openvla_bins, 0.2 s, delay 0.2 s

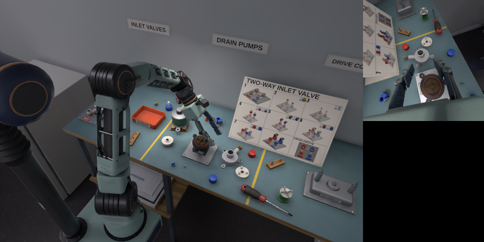R 138 64 1028, 55 78 30, -51 60 -62, 62. Base. Camera 868, -2 -74 -68

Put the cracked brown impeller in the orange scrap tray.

116 121 129 128 125 126 114 128 128 128
